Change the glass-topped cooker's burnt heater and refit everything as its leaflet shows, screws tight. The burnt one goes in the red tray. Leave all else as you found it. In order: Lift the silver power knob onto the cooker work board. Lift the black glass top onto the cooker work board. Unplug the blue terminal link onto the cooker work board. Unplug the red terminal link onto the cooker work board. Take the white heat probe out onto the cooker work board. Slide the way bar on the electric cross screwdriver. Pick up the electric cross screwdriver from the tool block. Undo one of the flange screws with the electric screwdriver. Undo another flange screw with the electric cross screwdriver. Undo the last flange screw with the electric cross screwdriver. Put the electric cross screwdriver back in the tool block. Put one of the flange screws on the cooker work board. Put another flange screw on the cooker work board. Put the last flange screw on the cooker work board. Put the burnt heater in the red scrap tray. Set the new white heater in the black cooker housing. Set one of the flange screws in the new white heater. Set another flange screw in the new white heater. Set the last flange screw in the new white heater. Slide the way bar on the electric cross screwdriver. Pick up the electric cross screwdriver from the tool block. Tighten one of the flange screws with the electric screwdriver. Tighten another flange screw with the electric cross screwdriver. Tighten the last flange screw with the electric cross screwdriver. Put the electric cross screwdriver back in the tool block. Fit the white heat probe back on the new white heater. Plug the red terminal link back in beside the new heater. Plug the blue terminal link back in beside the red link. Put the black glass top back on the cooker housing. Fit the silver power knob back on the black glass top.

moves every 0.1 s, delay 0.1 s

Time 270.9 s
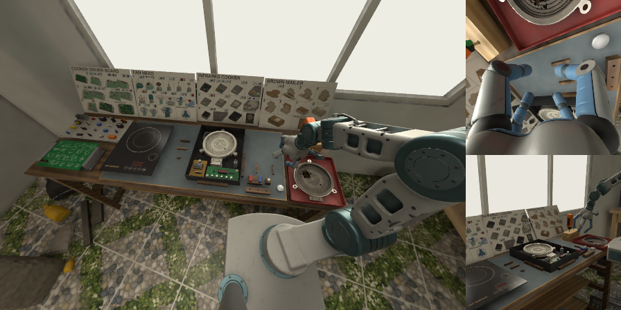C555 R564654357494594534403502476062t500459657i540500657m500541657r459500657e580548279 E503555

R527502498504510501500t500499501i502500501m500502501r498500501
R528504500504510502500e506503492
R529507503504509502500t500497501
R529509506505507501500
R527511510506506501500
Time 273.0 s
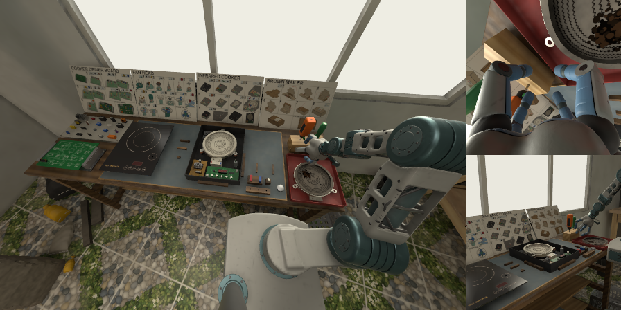C555 R599668375499582557400499499063t500459658i541500657m500541658r459500658e592557295 E503555

R500500510
R500500510
R500500510
R500500509
R500500505
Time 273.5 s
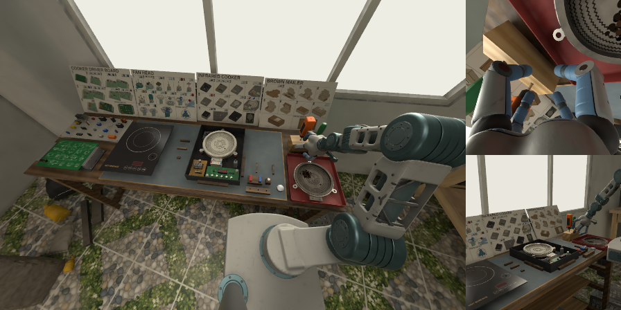C555 R599668381498582557400499498063t500459658i541500657m500541658r460500657e592559299 E503555

R500499501r496500501
R500496490r495500501
R500489481498500500500r494500502
R500474481492500500500r497500501
R500460488485500500500r499500500
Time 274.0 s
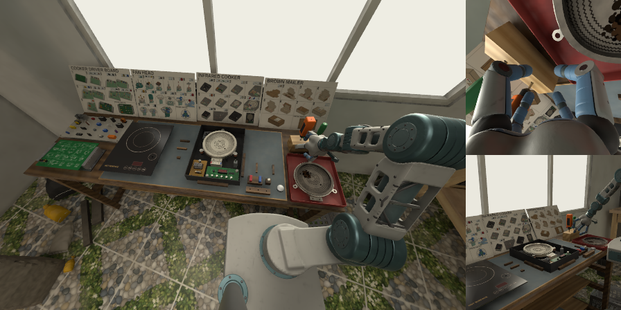C555 R599666378498583556400499498063t500459658i541500657m500541658r458500658e591557295 E503555

R500452494481500500500r501500500
R501450496480500499500
R501449500480500499500r501500500
R499450507480500500500e497503522
R499453520480500500500e499510541
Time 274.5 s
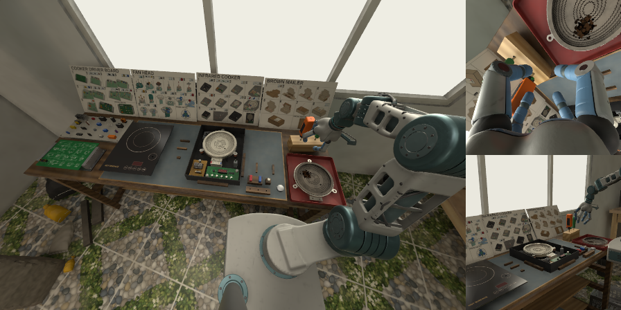C555 R599642373499596529400499499063t500459658i541500657m500541658r458500658e587551290 E503555

R500460533482500500500
R498477544486500500500
R498494548491500499500
R498502541495500499500
R499503530497500500500
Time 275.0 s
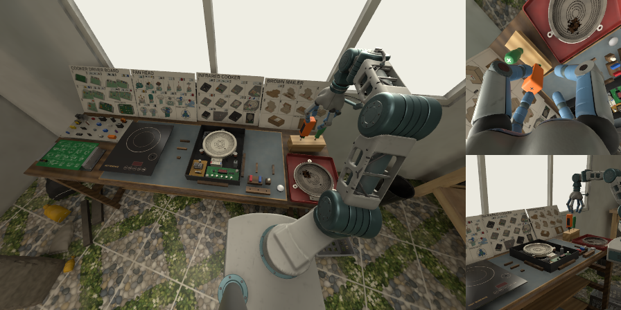C555 R599626390499600503400499499063t500459658i541500657m500541658r458500658e586560317 E503555

R499502516
hold
hold
hold
hold
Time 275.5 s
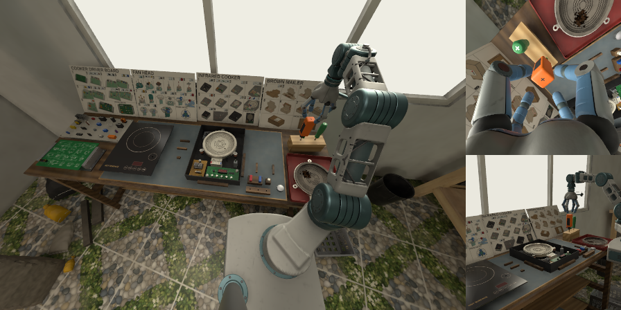C555 R598627398499600500400499499063t500459658i541500657m500541658r458500658e585564327 E503555

hold
R500511501499500499500
R499524503498500499500
R499535502
R500539500
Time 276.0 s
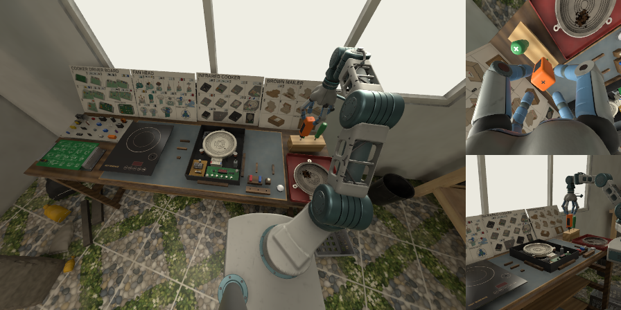C555 R598632398500600498400500499063t500459658i541500657m500541658r458500658e585566329 E503555

R500534499
R499525500
R500514500
hold
hold
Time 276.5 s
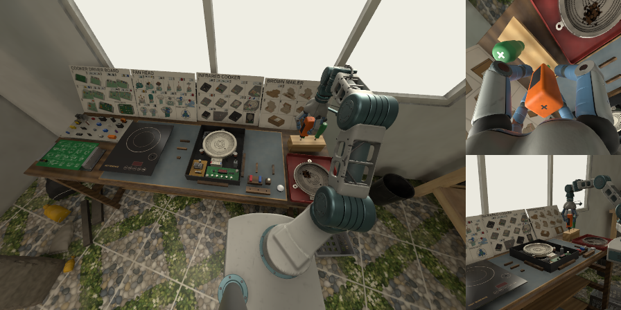C555 R598648398500600498400500499063t500459658i541500657m500541658r458500658e585569330 E503555

Rt500506500i495500500m500495500r506500500
hold
Rt500506500i495500500m500495500r506500500
Rt500506500i495500500m500495500r506500500
Rt500506500i495500500m500495500r506500500
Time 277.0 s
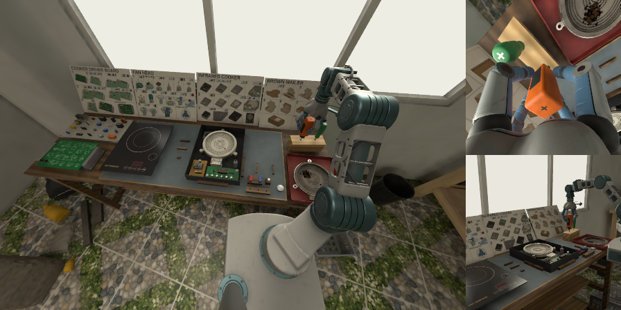C555 R598647398500600498400500499053t500465658i537500657m500537658r464500658e585569330 E503555

Rt500506500i495500500m500495500r506500500
Rt500506500i495500500m500495500r506500500
Rt500506500i495500500m500495500r506500500
Rt500500499i495500500m500495500r506500500
Rt500507497i492500497m500491497r509500496
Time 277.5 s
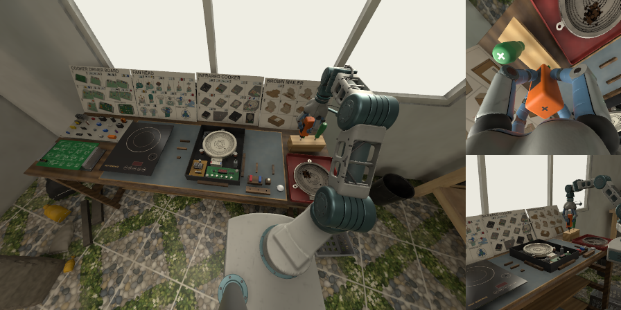C555 R598647398500600498400500499039t500473658i531500658m500531658r472500658e585569330 E503555

Rt500519491i474500487m500474487r526500486
Rt500529484i460500475m500460475r540500473
Rt500531481i456500470m500456470r544500469
Rt500530482i457500471
hold
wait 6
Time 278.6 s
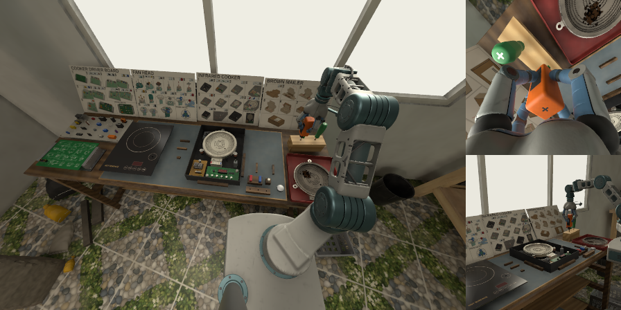C555 R598648398500600498400500499035t500475657i528500657m500528657r474500657e585569330 E503555

R500498500
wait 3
R500488500
R500476500
R499467500
R499463499
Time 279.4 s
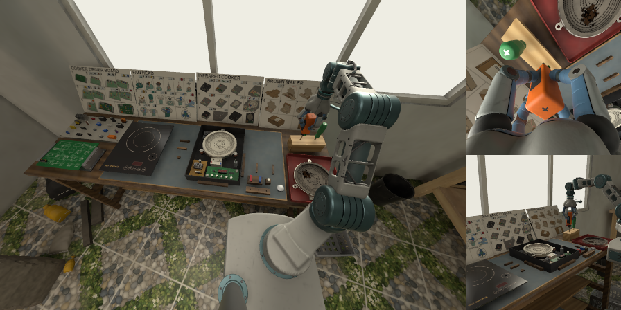C555 R598641398500600498400500499035t500475657i528500657m500528657r474500657e585568329 E503555

R495458497
R489458492
R474471484e490487483
R460488478e488485475
R450498480t500529484e484487479
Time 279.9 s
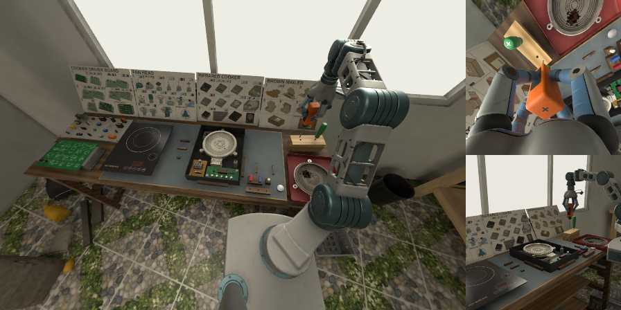C555 R590623394500600499400500499035t500475657i528500657m500528657r474500657e582562324 E503555

R446499490
R445501501
R446501509
R446501513
R446501514
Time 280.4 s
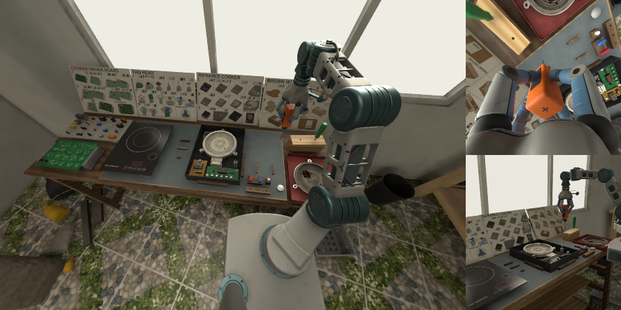C555 R559624393500600498400500499035t500475657i528500657m500528657r474500657e568558322 E503555

R447502514501500501500
R447501514
R448501514
R447501514
R447502515
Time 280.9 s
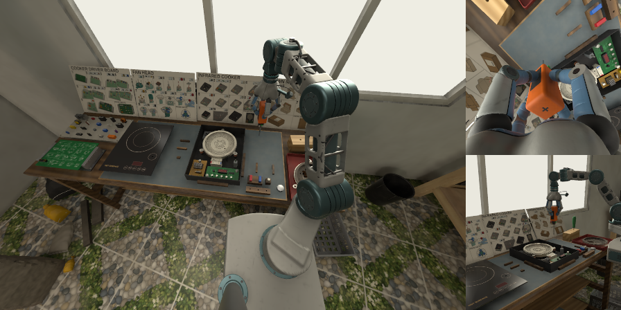C555 R534625400500600499400500499035t500475657i528500657m500528657r474500657e557561330 E503555

R448502516
R448503518501500500500
R450503519
R459503517
R468502515
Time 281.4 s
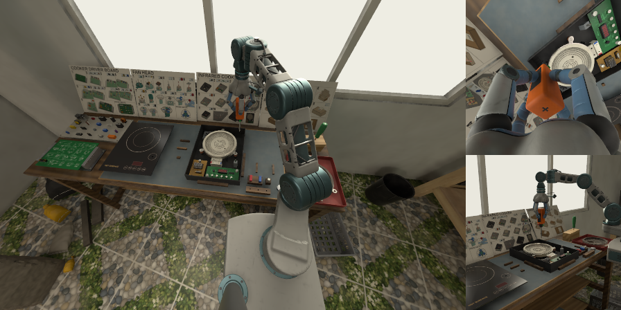C555 R507627409500600499400500499035t500475657i528500657m500528657r474500657e538567343 E503555

R473502514e467504512
R476501513e463502508
R481501510e463504501
R487499511e463512501
R488498509e463519503
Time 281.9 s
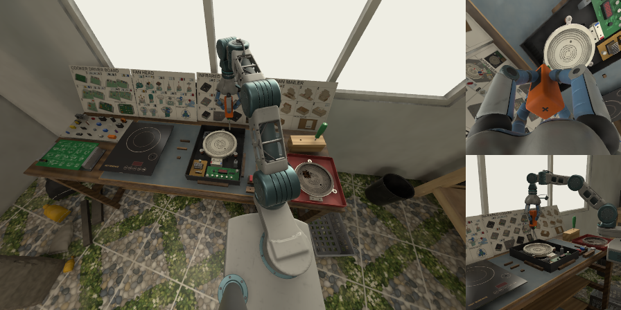C555 R494629415500600499400500499035t500475657i528500657m500528657r474500657e519570348 E503555

R485498508e475521508
R484501508t500528484i457500470m501456469e492521512
R490503508e502519513
R491505508e498526513
R487508507e494541517
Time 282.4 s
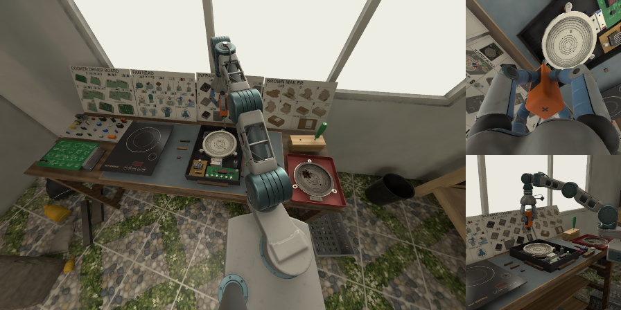C555 R487630420500600500400500499035t500474657i528500657m500528657r474500657e508581352 E503555

R491508504e496535513
Re499517505
hold
R499498499
R499499500
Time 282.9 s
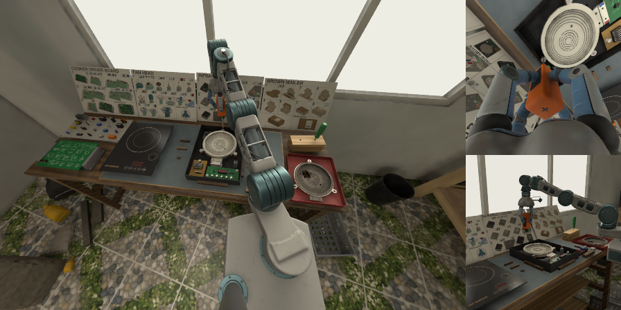C555 R484632421500600500400500499035t500474657i528500657m500528657r474500657e507593358 E503555

hold
hold
R499501501500500502500e501493496
R501504501e502483493
hold
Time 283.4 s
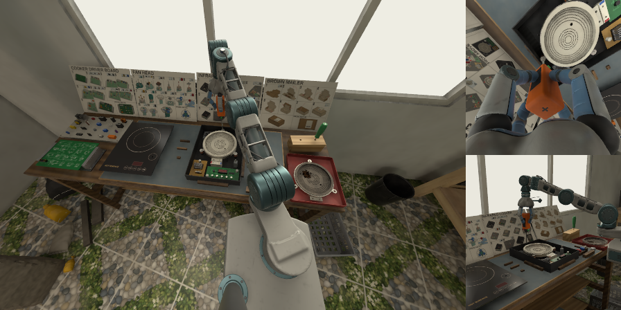C555 R484634421498600500400498499035t500474657i528500657m500528657r474500657e507589356 E503555

hold
R500499500
hold
hold
R500504499
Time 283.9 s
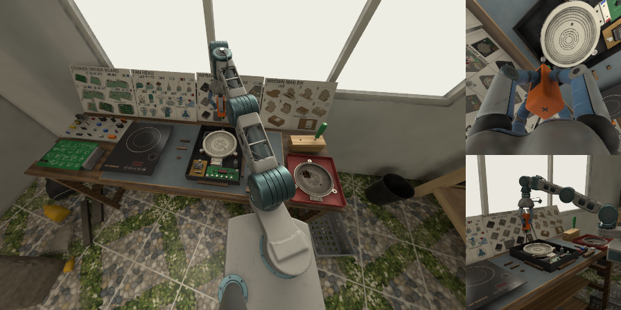C555 R484634422498600500400498499035t500474657i528500657m500528657r474500657e507588356 E503555

R501509499
R501509499
R501509499
hold
hold
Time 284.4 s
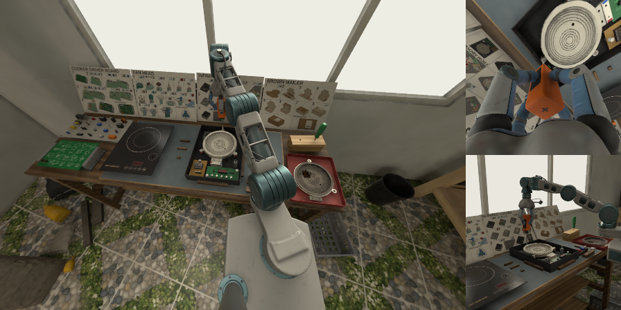C555 R485635422497600501400497499034t500474657i528500657m500528657r474500657e507585355 E503555

R500509501t500528485i457499470m501456469r543499470
hold
hold
hold
hold
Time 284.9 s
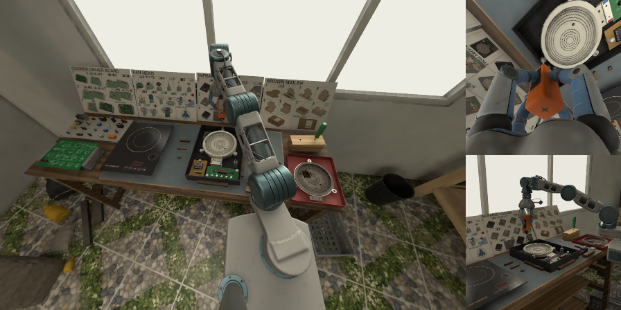C555 R485636422497600501400497499034t500474657i528500657m500528657r474500657e507585355 E503555

hold
hold
hold
hold
hold
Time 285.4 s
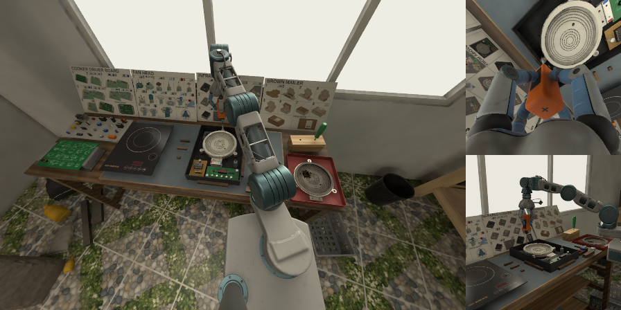C555 R485636422497600501400497499034t500474657i528500657m500528657r474500657e507585355 E503555

hold
hold
hold
hold
hold
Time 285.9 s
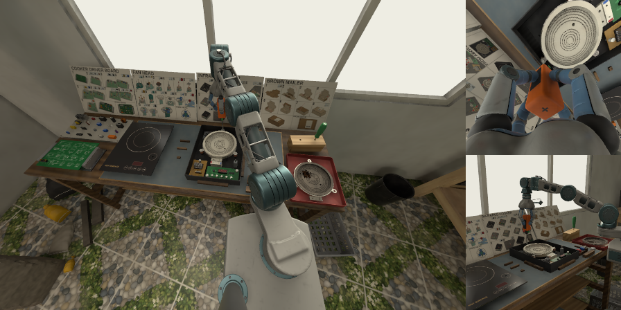C555 R485636422497600501400497499034t500474657i528500657m500528657r474500657e507585355 E503555

hold
hold
Rt500527486i457499470m501456469r543499470
Ri457499470m501456469r543499470
Ri457499470m501456469r543499470
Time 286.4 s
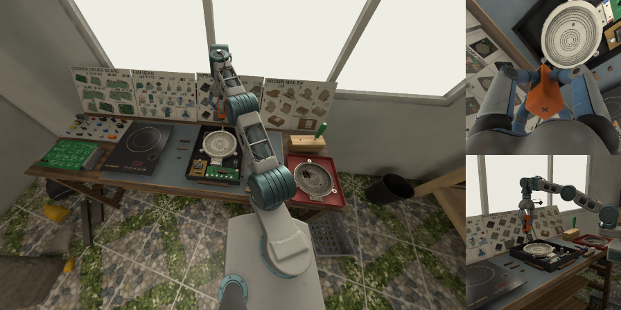C555 R485636422497600501400497499035t500474657i528500657m500528657r474500657e507585355 E503555

Ri457499470m501456469r543499470
Ri457499470m501456469r543499470
Ri457499470m501456469r543499470
Ri457499470m501456469r543499470
Ri457499470m501456469r543499470
